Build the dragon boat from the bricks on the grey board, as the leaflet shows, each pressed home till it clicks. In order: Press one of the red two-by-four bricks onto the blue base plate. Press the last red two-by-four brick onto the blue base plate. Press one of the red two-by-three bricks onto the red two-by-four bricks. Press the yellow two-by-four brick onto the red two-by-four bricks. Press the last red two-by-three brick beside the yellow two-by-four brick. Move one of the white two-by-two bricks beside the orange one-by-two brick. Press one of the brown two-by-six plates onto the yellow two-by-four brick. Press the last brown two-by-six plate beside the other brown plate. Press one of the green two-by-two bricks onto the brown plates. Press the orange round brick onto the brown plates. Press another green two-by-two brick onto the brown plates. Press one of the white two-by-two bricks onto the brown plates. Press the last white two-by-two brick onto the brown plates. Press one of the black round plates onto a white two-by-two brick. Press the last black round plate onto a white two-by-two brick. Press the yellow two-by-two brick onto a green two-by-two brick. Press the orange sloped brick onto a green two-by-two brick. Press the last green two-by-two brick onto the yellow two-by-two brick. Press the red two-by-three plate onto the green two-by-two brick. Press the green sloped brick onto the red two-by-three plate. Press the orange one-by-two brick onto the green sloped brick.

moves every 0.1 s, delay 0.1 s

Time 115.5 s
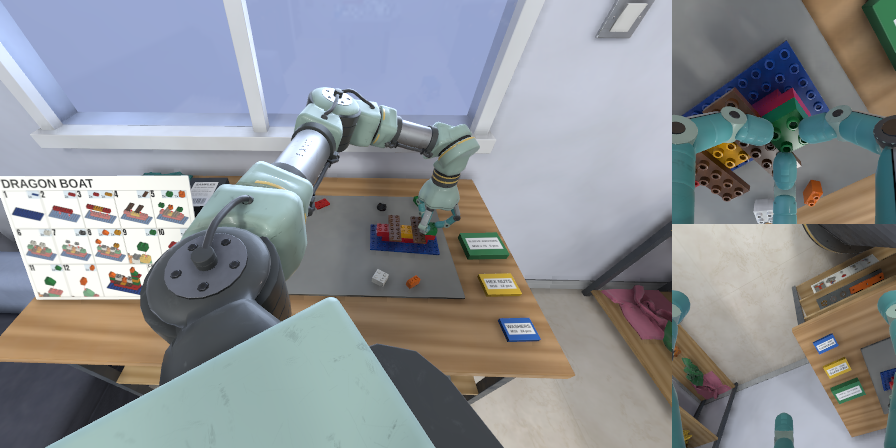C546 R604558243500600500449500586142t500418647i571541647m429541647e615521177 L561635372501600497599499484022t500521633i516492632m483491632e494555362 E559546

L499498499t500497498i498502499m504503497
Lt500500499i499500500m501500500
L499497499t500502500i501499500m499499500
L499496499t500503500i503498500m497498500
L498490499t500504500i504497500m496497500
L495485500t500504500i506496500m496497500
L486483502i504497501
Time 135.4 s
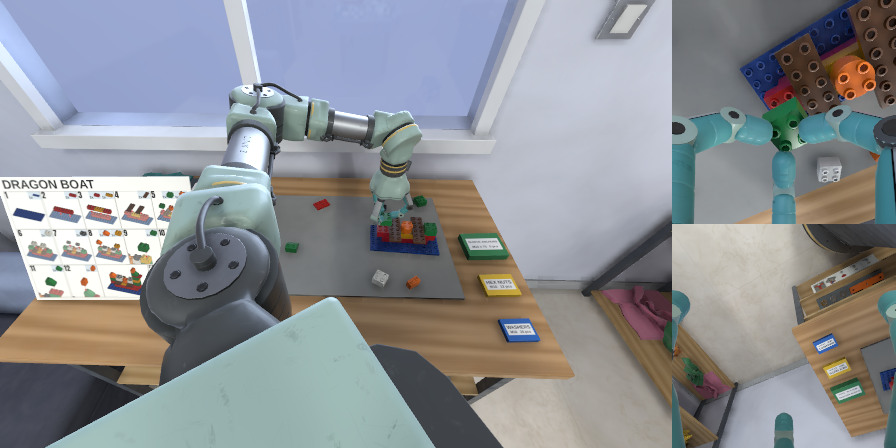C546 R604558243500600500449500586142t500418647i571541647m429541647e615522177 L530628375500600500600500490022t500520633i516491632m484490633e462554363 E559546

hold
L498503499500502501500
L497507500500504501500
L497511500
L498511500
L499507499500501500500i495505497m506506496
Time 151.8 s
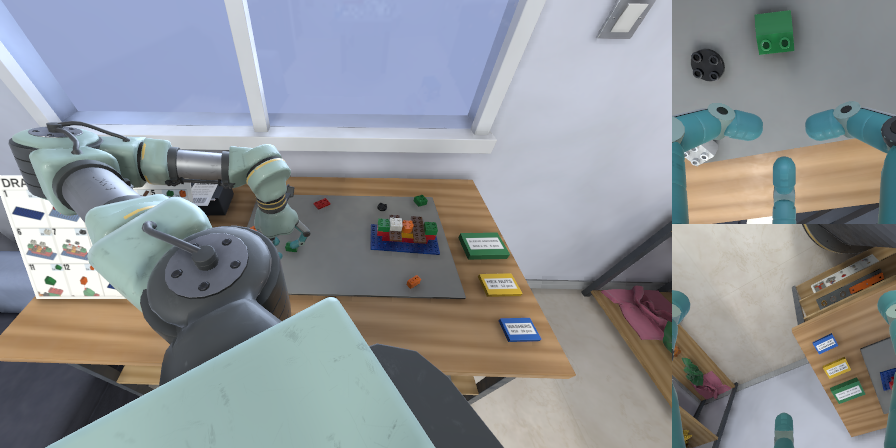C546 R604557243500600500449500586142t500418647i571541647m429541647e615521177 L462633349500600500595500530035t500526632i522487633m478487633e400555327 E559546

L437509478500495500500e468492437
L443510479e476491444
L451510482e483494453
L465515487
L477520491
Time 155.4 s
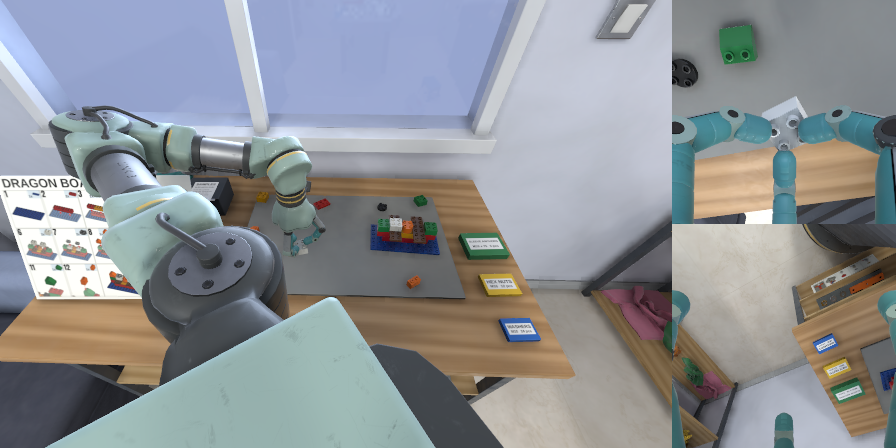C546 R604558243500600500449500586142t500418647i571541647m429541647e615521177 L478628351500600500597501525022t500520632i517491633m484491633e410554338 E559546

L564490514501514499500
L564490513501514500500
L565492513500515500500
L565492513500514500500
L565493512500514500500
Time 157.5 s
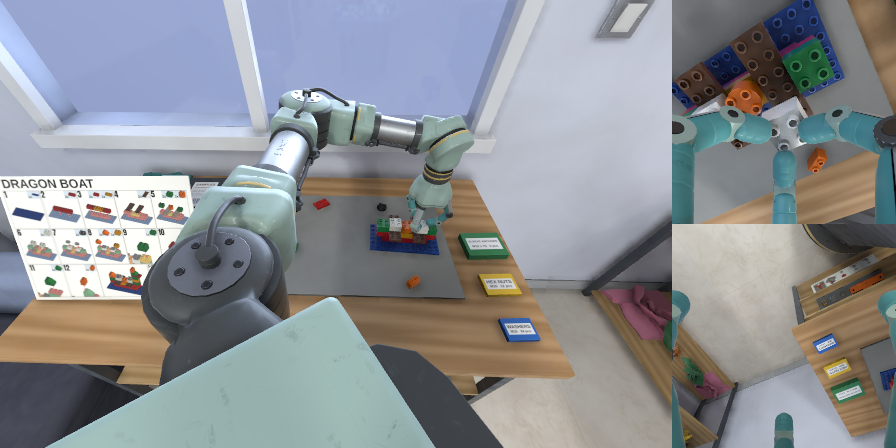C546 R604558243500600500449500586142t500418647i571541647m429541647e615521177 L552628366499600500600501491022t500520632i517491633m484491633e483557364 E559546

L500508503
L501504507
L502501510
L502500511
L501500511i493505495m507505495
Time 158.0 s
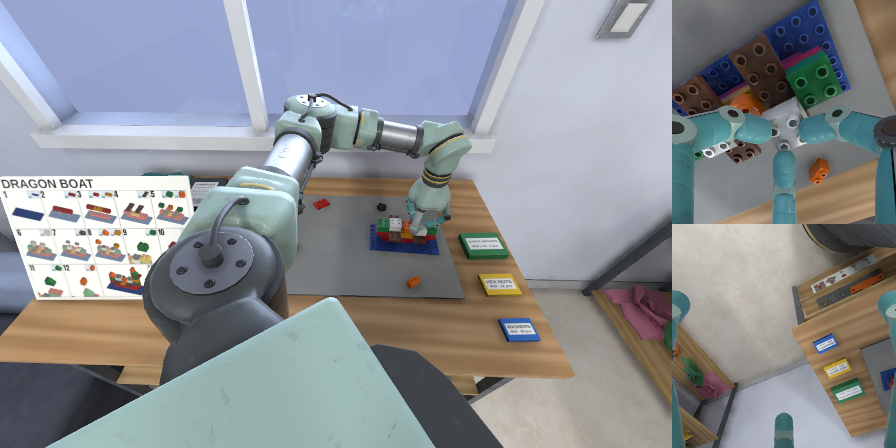C546 R604558243500600500449500586142t500418647i571541647m429541647e615521177 L553631369498600499600501492022t500520632i517491633m484491633e484559363 E559546

L501500510
L500499507
L500499503
hold
hold
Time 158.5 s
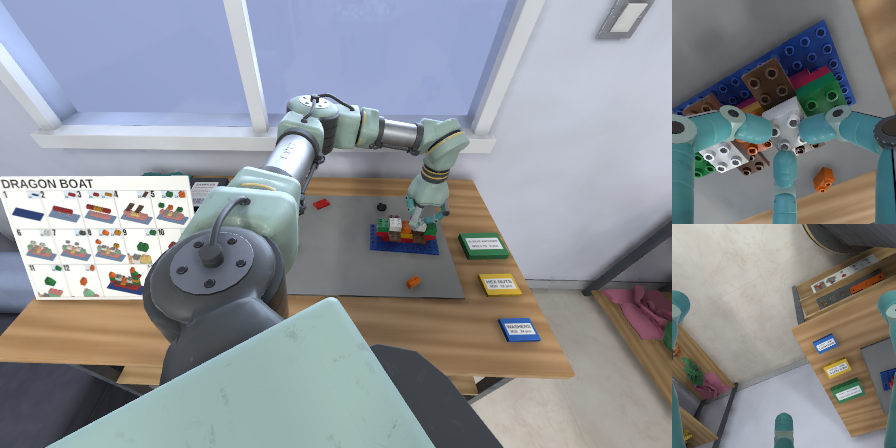C546 R604558243500600500449500586142t500418647i571541647m429541647e615521177 L553632373498600499600501492022t500521632i517491632m484491633e485559363 E559546

hold
L499499498500500499500
hold
L499500498500499498500
hold
L500500499
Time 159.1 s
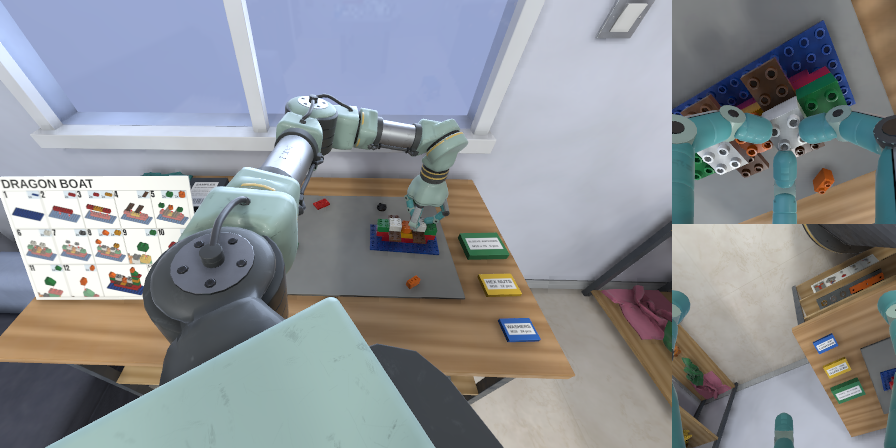C546 R604558243500600500449500586142t500418647i571541647m429541647e615521177 L553632373500600499600500492022t500521632i517491632m484492632e485559363 E559546

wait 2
L499499500
L498499499
hold
L499499497
hold
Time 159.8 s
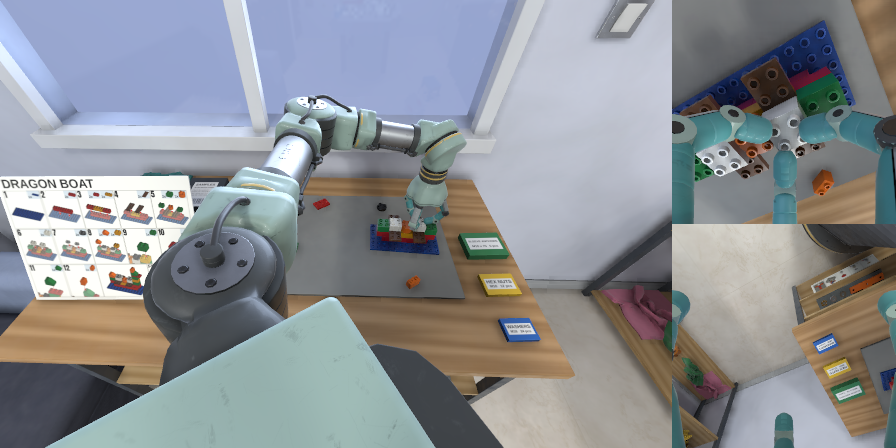C546 R604558243500600500449500586142t500418647i571541647m429541647e615521177 L553632373500600499600499493022t500521632i517492632m484492632e484560363 E559546

L500499498
L501500499
L500502499
L500505499
L499507499
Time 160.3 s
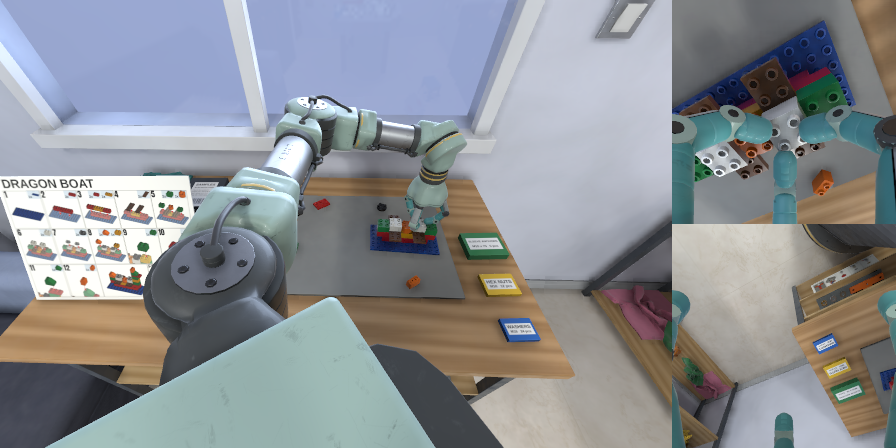C546 R604558243500600500449500586142t500418647i571541647m429541647e615521177 L554633373501600499600499493022t500521632i517491632m484492632e484560364 E559546

L499509499m506505496
L499510499
L499510499
hold
Li492503497m508504497
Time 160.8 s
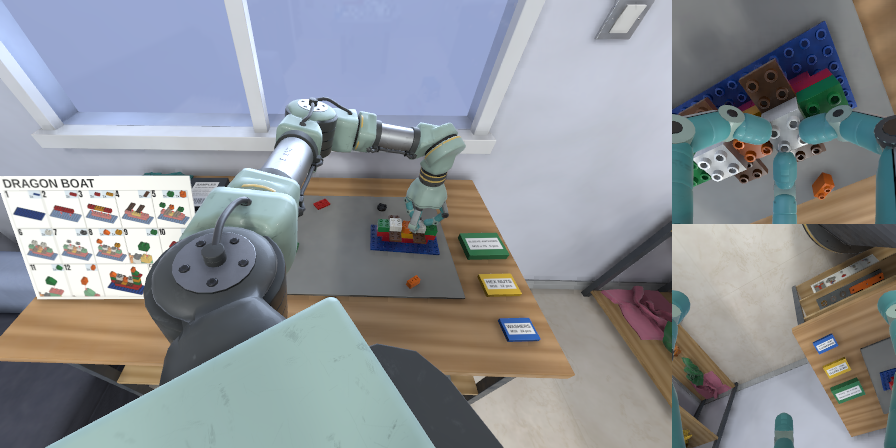C546 R604558243500600500449500586142t500418647i571541647m429541647e615521178 L554634373501600499600499493023t500521632i517491631m483491631e485561364 E559546

L499506499
L499503499
L499500499
L499498499
L499498499
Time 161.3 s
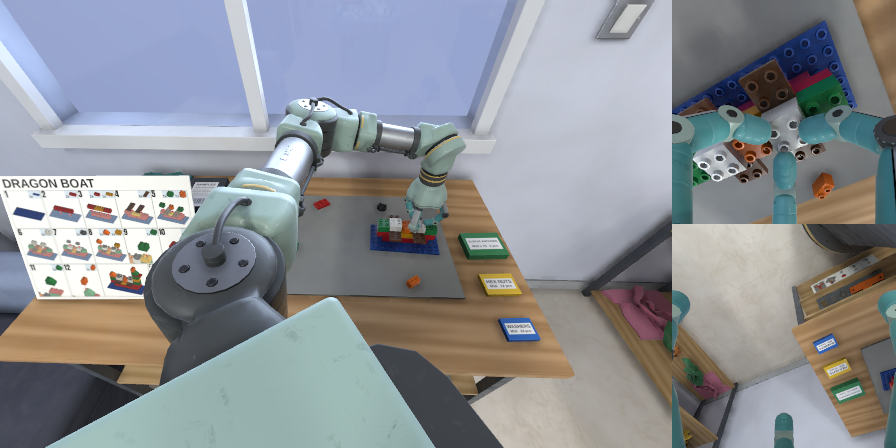C546 R604558243500600500449500586142t500418647i571541647m429541647e615521177 L554634373500600499600499493023t500520632i517491631m484491631e485560364 E559546

L499498499
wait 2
L500498499t500497498i496502498m504502498
L500497499t500500499i499500500m501500500
Lt500502500i501499500m499499500
L500496499t500503500i503498500m497498500
L499490500t500505500i504498500m496498500
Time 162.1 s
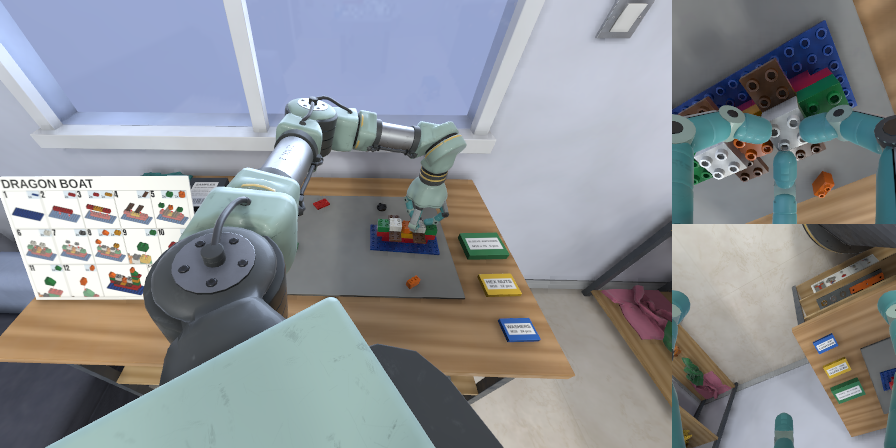C546 R604558243500600500449500586142t500418647i571541647m429541647e615521177 L553633373500600499600500493023t500521632i517491632m483491632e484560363 E559546

L497485503i504497500m495497500
L493483510500501500500
L488486518500502500500m498498500
L481491530500505500500
L476496540501509500500
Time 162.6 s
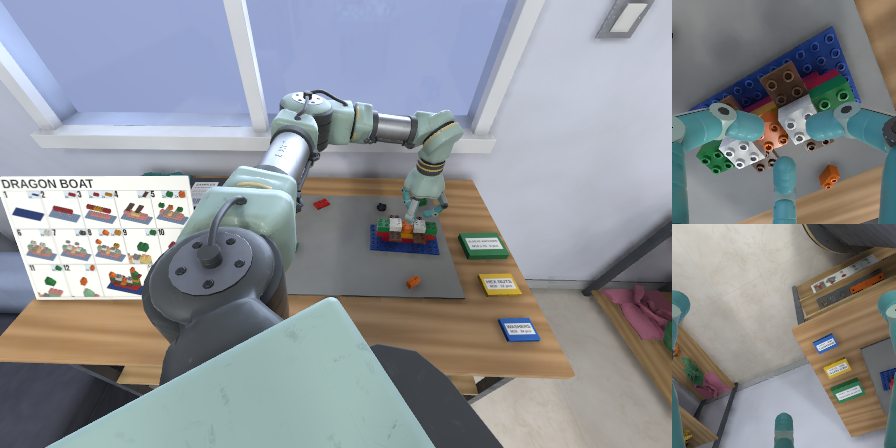C546 R604558243500600500449500586142t500418647i571541647m429541647e615521177 L551628377500600499600499491034t500526632i521488632m478488632e483558364 E559546

L472502548501513500500
L470507551501515500500
L471514550501515500500
L472520546501514501500
L477525538501513500500
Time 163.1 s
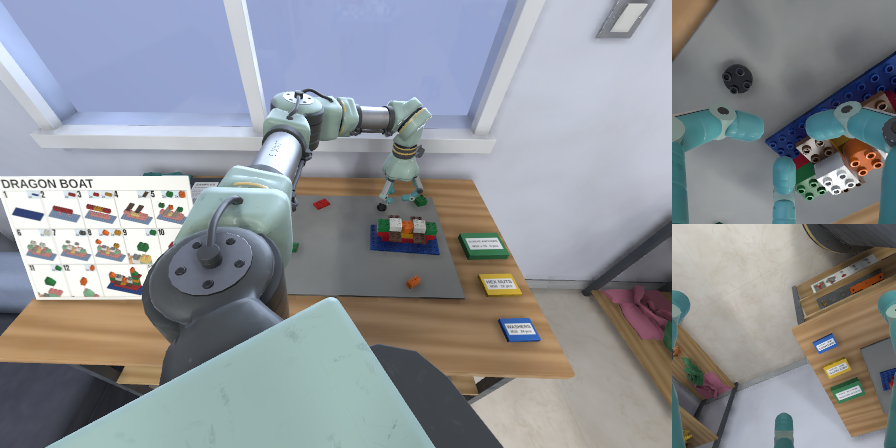C546 R604558243500600500449500586142t500418647i571541647m429541647e615521177 L538632400500600499596500471034t500526632i522488632m478488632e479558364 E559546

L483528529501512500500
L489531517501509500500
L495532508501506500500
L497528502
L499521500
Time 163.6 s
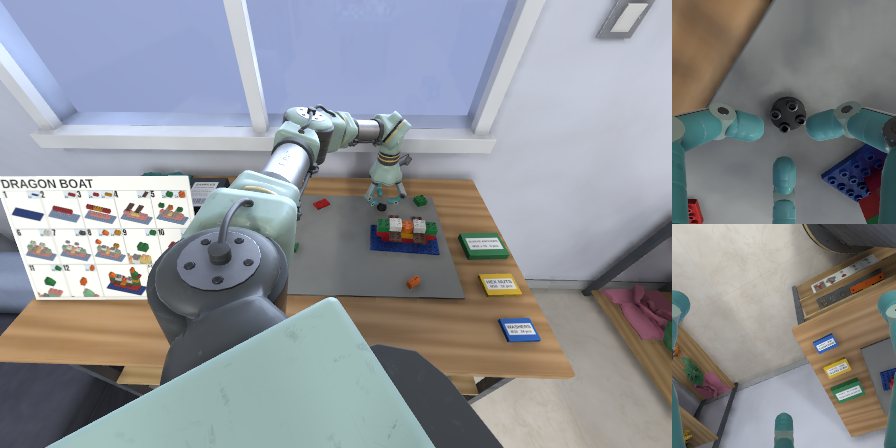C546 R604558242500600500449500586142t500418647i571541647m429541647e615521177 L534645408500600499591500459034t500526632i522488632m478488632e482564363 E559546

L499512498
hold
hold
hold
hold
hold
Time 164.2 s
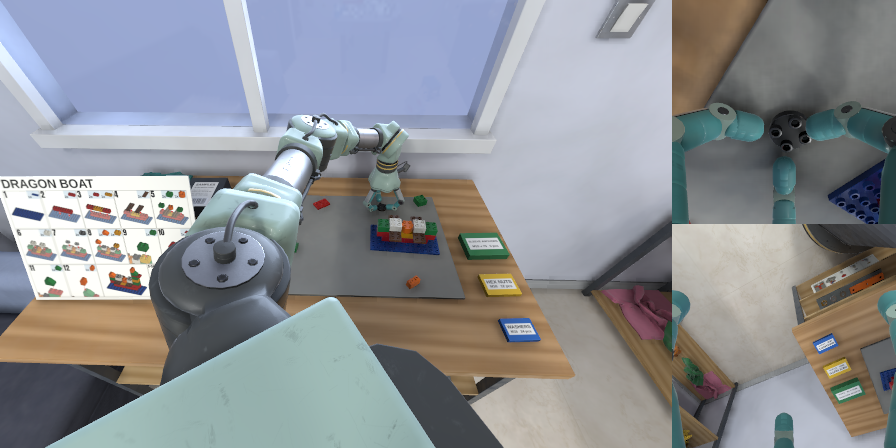C546 R604558243500600500449500586142t500418647i571541647m429541647e615521177 L533650408500600500591500459034t500526632i522488632m478488632e484568362 E559546

hold
L499497498
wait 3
Lt500495500i497501500m503502500
Lt500494500i496502500m504502500
hold
Lt500496500i496502500m504502500
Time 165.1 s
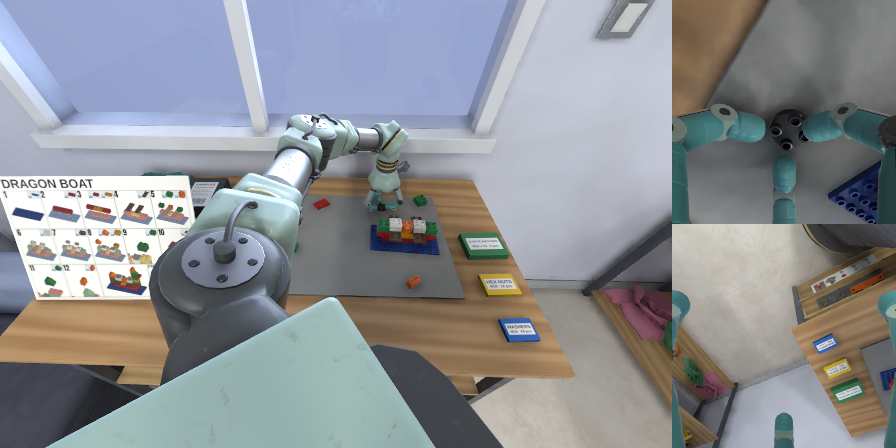C546 R604558243500600500449500586142t500418647i571541647m429541647e615521177 L533649408500600500591500459027t500521632i519489632m481489632e483567362 E559546

Li496502500m504502500
Lt500497500m504502500
Lt500501500i500501500m501500500
Lt500499499i497502498m503502498
Lt500497497i494503496m506503496
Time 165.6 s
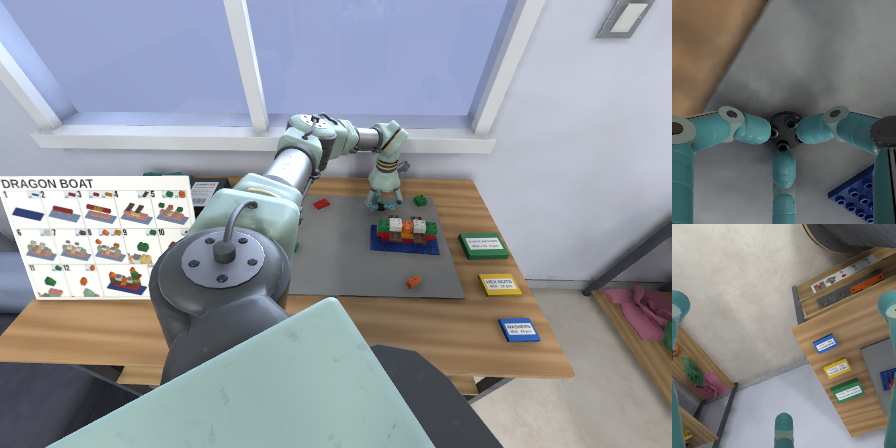C546 R604558243500600500449500586142t500418647i571541647m429541647e615521177 L533649408500600500591500459022t500519633i517490633m483490633e483567363 E559546

Lt500495497i493504495m507504495
L500497498
L500488498
L500477497
L500465492500498500500i493503496
L501458483500496500500
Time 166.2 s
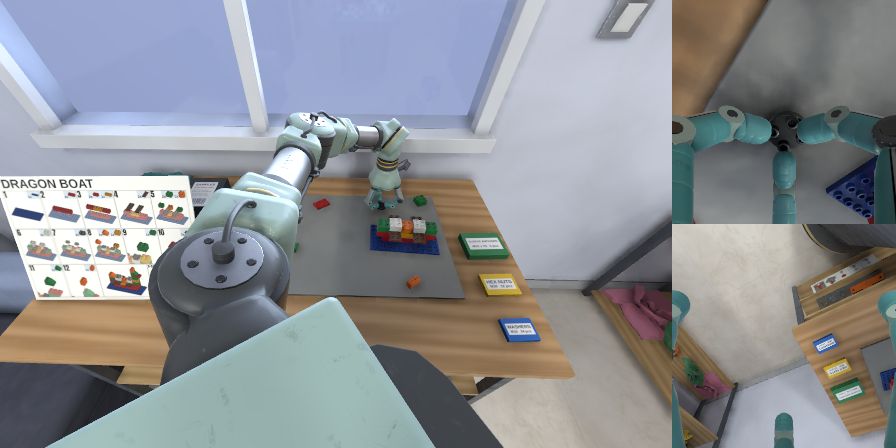C546 R604558243500600500449500586142t500418647i571541647m429541647e615521177 L533647407500600500591500459022t500519633i517491632m483491632e482566363 E559546

L503455468500491500500
L505458454500487500500
L506465443500483500500
L507473439500482500500
L506482443499484500500
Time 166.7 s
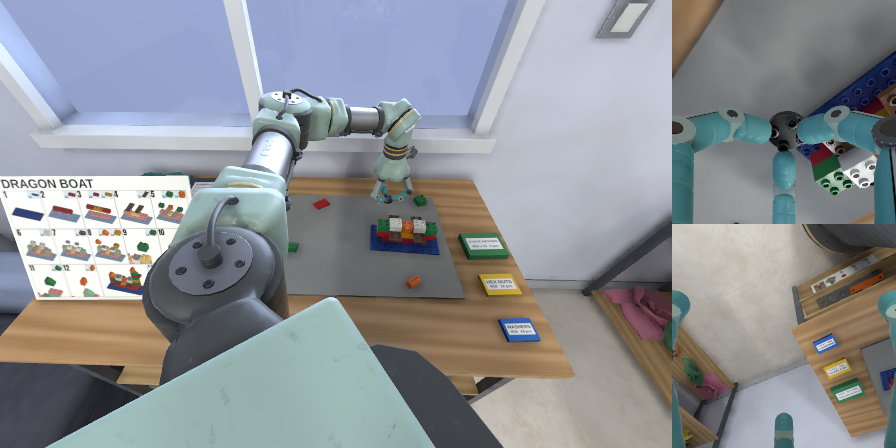C546 R604558242500600500449500586142t500418647i571541647m429541647e615521177 L536629392500600501597500474022t500519633i517491632m483491632e470556364 E559546

L505491451499487501500
L504500464499491500500
L502505475
L501505487
hold
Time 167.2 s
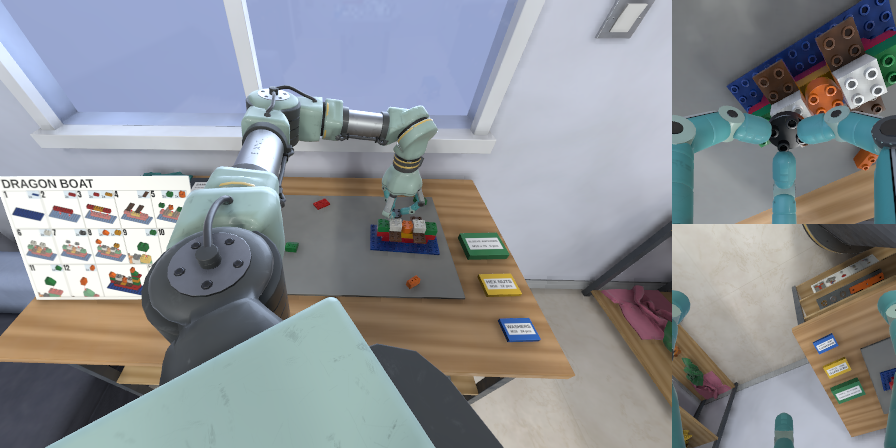C546 R604558243500600500449500586142t500418647i571541647m429541647e615521177 L538627375500600500599500489022t500519633i517491632m483491632e468556364 E559546

L500500497
L500499498
hold
L500499499500499501500
L500502499
L501505498500498502500
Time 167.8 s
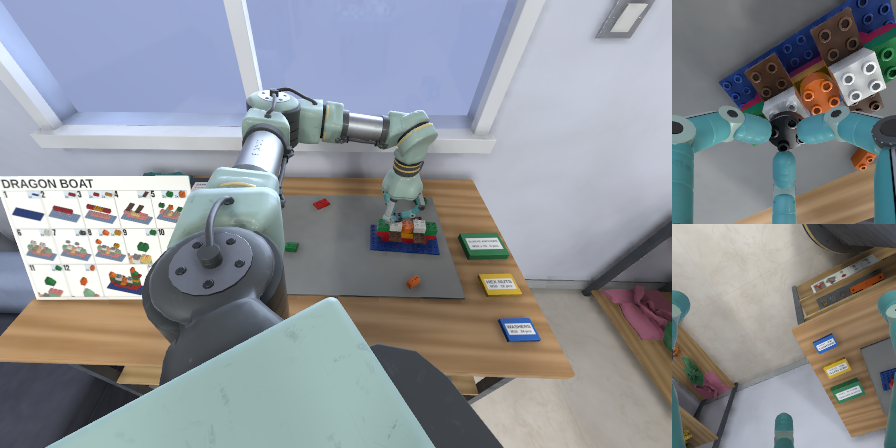C546 R604558243500600500449500586142t500418647i571541647m429541647e615521177 L538628374500600500600500490022t500519633i517491632m483491632e469557364 E559546

L501505498
hold
hold
hold
L499499499
L499500500500501499500
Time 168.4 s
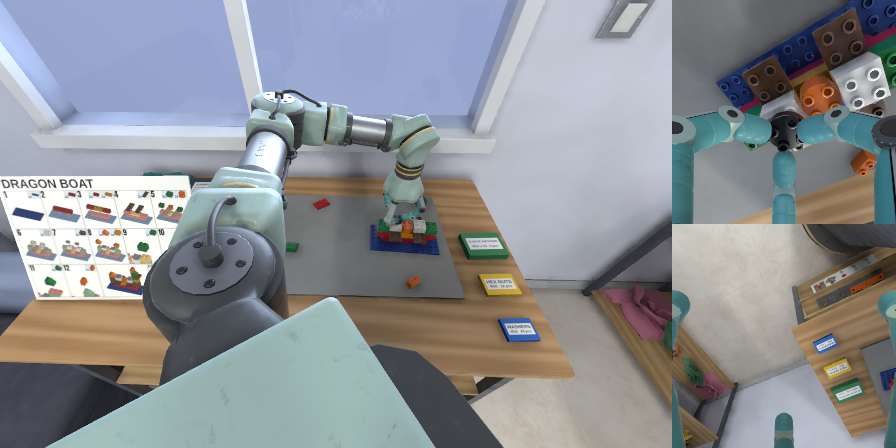C546 R604558243500600500449500586142t500418647i571541647m429541647e615521177 L538630374498600500600502492022t500519633i517491632m483491632e470558364 E559546

L499501500
hold
L500500499500500500500
hold
hold
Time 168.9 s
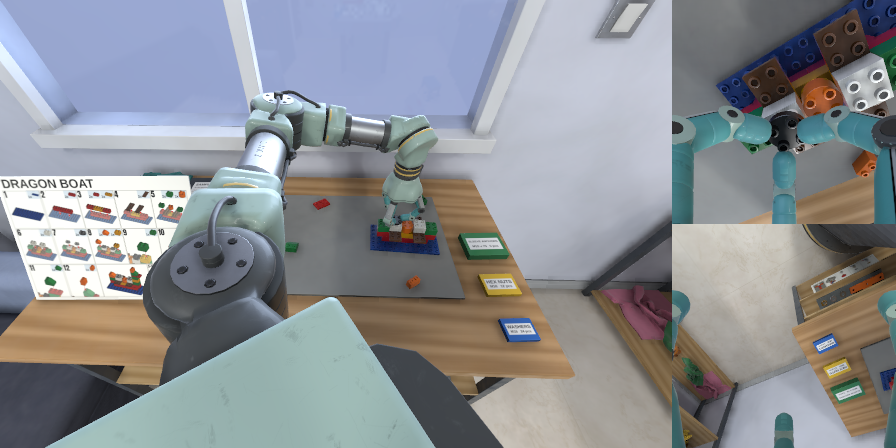C546 R604558243500600500449500586142t500418647i571541647m429541647e615521177 L538631374499600499600501491022t500519633i517491632m483491632e470558364 E559546

L499499499
hold
L498499498
hold
L499500497
L500500498
L501500498
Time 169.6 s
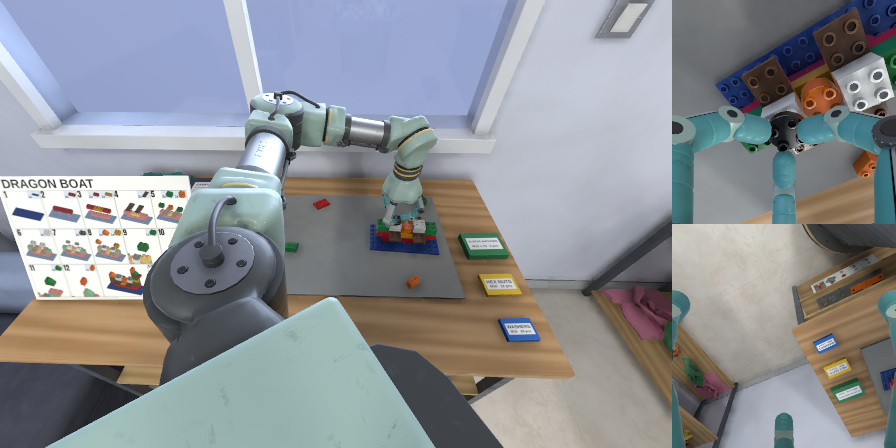C546 R604558243500600500449500586142t500418647i571541647m429541647e615521177 L538631374499600500600501491022t500519632i517491632m483491632e470558364 E559546

L500502499
L500505499
L500507499
L499509499
L499509499
